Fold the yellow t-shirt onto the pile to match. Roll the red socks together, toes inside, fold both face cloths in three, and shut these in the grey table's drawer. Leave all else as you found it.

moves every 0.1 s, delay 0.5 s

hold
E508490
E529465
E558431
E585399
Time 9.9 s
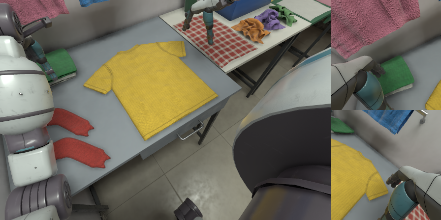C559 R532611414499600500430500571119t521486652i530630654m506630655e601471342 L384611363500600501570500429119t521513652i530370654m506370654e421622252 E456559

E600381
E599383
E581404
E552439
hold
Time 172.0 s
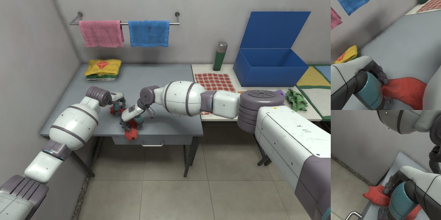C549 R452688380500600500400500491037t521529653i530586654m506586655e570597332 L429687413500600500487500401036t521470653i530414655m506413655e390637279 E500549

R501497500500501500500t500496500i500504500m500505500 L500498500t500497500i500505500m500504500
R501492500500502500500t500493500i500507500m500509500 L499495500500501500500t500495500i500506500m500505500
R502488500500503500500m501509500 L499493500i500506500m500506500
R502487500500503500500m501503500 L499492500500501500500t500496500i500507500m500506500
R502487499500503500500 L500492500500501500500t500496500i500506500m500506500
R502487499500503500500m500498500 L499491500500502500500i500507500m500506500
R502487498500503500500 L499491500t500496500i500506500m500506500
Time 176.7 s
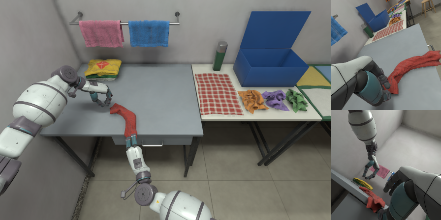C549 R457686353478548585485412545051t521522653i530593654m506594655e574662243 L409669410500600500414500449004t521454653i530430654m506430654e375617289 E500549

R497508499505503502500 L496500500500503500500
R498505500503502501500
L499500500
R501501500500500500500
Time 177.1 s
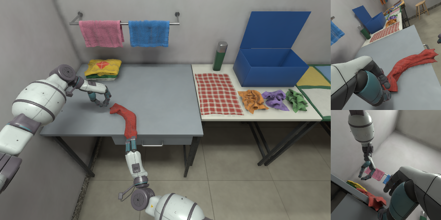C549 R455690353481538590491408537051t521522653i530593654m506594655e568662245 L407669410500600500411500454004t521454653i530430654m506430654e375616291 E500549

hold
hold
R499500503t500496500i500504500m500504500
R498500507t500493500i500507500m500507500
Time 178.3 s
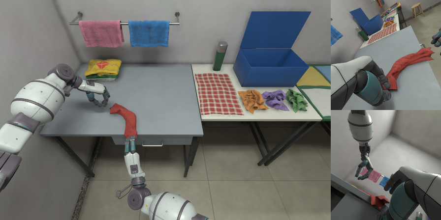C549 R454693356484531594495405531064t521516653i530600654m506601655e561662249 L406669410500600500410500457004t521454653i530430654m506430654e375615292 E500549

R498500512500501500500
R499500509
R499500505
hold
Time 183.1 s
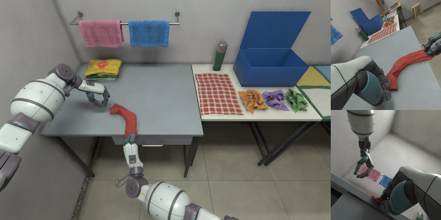C549 R451691367487532594495405532000t521545654i531564655m505562655e555661255 L406669410500600500410500457004t521454653i530430654m506430654e375615292 E500549

R499494504482500497500
R498494504483500497500
R499494505483500498500
R499495505483500498500
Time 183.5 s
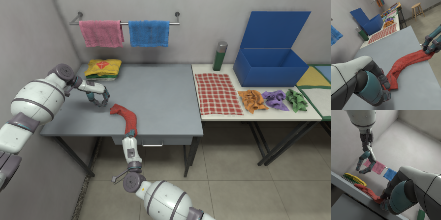C549 R451688368488550586493413549000t521545654i531564655m506562655e557662250 L406669410500600500410500457004t521454653i530430654m506430654e375615292 E500549

R500495506482500498500m500494497
R499495506482500497500
R499495506482500497500
R499496506482500497500 L500501500
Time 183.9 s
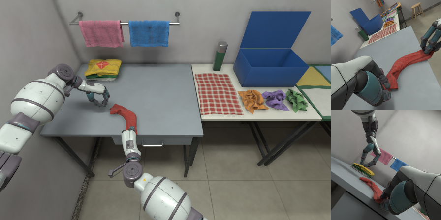C549 R451686369490570571490428569000t521545655i531564655m506562655e554664244 L406669410500600500410500457004t521454653i530430654m506430654e375615292 E500549

R499496507482500498500
R499497507482500498500
R500497507482501497500e489490531
R499496508482501497500e495487540
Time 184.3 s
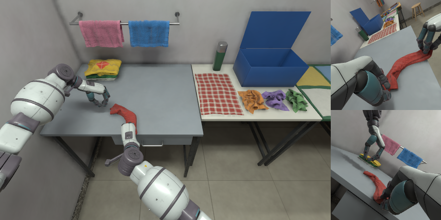C549 R451685371493585552488447584000t521545655i531564655m506561655e549663247 L406669410500600500410500457004t521454653i530430654m506430654e375615292 E500549

R499496508482500497500e496485542
R500499508481500498500e494485538
R500498508482500498500e494483539
R499497509482500498500e496480543
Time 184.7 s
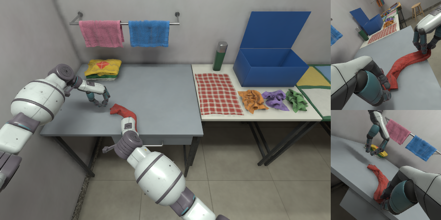C549 R451685372495595530487470594000t521544655i531563655m506561655e544661255 L406670410500600500410500457004t521454653i530430654m506430654e375615292 E500549

R499498508482500497500e497478544
R499499508482500497500e496476542
R499499509482500498500e496474540
R499499509482501498500e495472539 L500499500
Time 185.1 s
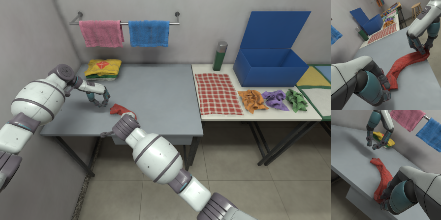C549 R450684375499600503486497599000t521544655i531563655m506561655e542654274 L406670410500600500410500457004t521454653i530430654m506430654e375615292 E500549

R500500508482501498500e493472537
R500501508482500498500e492471535
R500500509482500498500e490470534
R500500509482500498500e488468532
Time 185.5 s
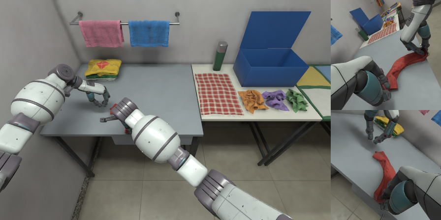C549 R450684376503598481486519597000t521544655i531563655m506561655e541648287 L406670410500600500410500457004t521454653i530430654m506430654e375615292 E500549

R499502508482500498500e485468530
R499501509483501498500e482465528
R500501507486501498500e483470522
hold
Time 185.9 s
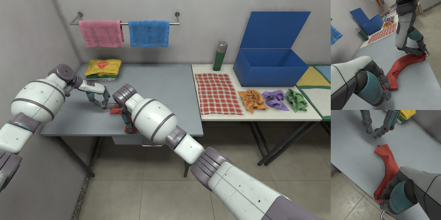C549 R450684378506590458487543589000t521544655i531563655m506561655e538637302 L406670410500600500410500457004t521454653i530430654m506430654e375615292 E500549

R500500501498500500500
hold
hold
hold
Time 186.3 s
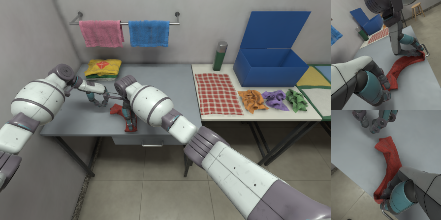C549 R449683381509575435490566575000t521544655i531563655m506561655e530620316 L406670410500600500410500457004t521454653i530430654m506430654e375615292 E500549

hold
R500503500
R500504500e504498503
R500506499501500500500e507498504
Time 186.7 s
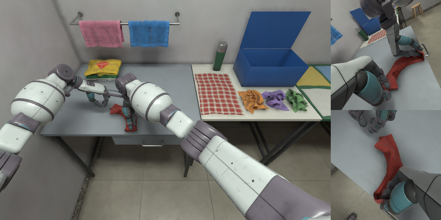C549 R449683381509574434490567573000t521544655i531563655m506561655e529619317 L406669410500600500410500457004t521454653i530430654m506430654e375615292 E500549

R501505500502500500500e509498503
R501503500503500501500e510500501
R500501500504500501500e512500501
hold
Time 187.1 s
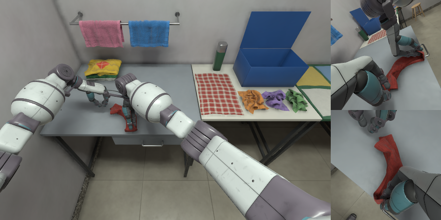C549 R449684381509574434490567574000t521544655i531563655m506561655e529619317 L406670410500600500410500457004t521454653i530430654m506430654e375615292 E500549

hold
hold
hold
hold
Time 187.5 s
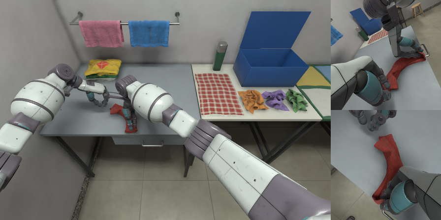C549 R449686381509576436489564576000t521544655i531563655m506561655e532618318 L406669410500600500410500457004t521454653i530430654m506430654e375615292 E500549

R500499500506500501500t501517494i499491496m500497498e515502501
R500497500512500502500t501507496i499502499m500507499e527503502
R501496501516500502500t500495498i499514500m500518501
R501497502517500502500t500490499i499514499m500518500
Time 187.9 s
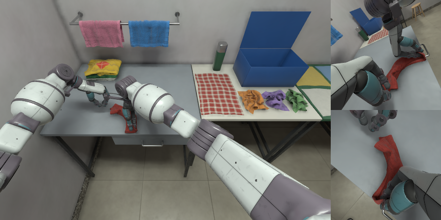C549 R449686381509577437489563577000t521544655i531563655m506561655e534618318 L406669410500600500410500457004t521454653i530430654m506430654e375615292 E500549

R500498502517500503500t500487500i500517499m500516500
R499499502517500503500t500492501i500509500m500507500
R499499503516500502500t500498500m500502500e519507494
R499501503515500502500i500500501
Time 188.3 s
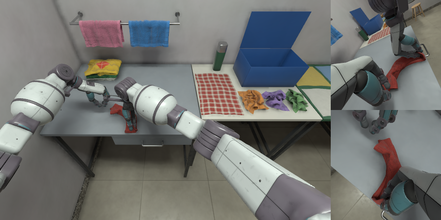C549 R449685381508584446488555583000t521546653i530565655m506564654e539619319 L406670410500600500410500457004t521454653i530430654m506430654e375615292 E500549

R499500503514500502500
R500501502512500502500i500499500
R500502501511500502500
R500503500510500501500
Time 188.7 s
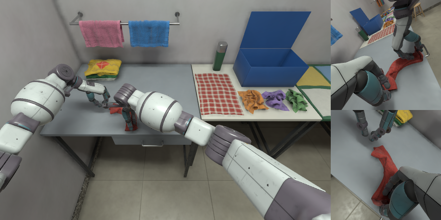C549 R449685383505595468487533594028t521534653i530582654m506582654e549623316 L406670410500600500410500457004t521454653i530430654m506430654e375615292 E500549

R500503498508500501500
R500500499506500501500
R500500499
hold
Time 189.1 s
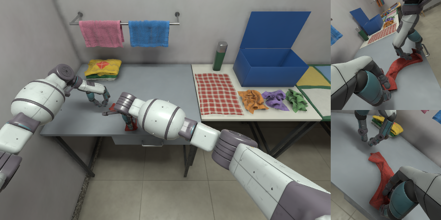C549 R449685385502599486486515598026t521535653i530581655m506581654e555626314 L406670410500600500410500457004t521454653i530430654m506430654e375615292 E500549

hold
hold
hold
R500498501502500500500t500497500i500502500m500502500
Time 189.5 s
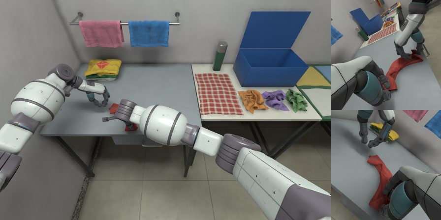C549 R449686385500600496486504599026t521535653i530581655m506581654e558628311 L406669410500600500410500457004t521454653i530430654m506430654e375615292 E500549

R500496501505500501500t500495500i500505500m500505500
R500495500508500501500
R500496499511500501500e510503496
R501497498514500502500
R501496497517500502500
R501497494518500502500
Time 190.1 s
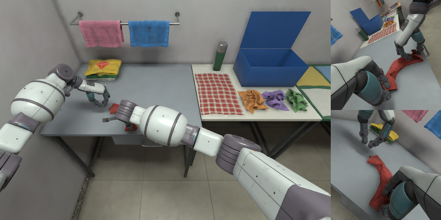C549 R449685385500600498486502599028t521534653i530582655m506582654e558629311 L406670410500600500410500457004t521454653i530430654m506430654e375615292 E500549

R500497494519500502500
R501498493520499503500e511511485
R500498493520499503500e510511486
R501498493520500503500e508511485
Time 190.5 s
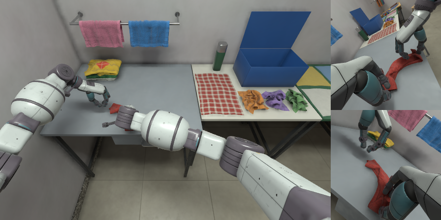C549 R449684386498599511486488598036t521530653i530586655m506586654e562630309 L406670410500600500410500457004t521454653i530430654m506430654e375615292 E500549

R501500493520500503500e504512485
R501500493521500503500e503511485
R501500493521500502500e501510487
R501501492520500502500e499510488
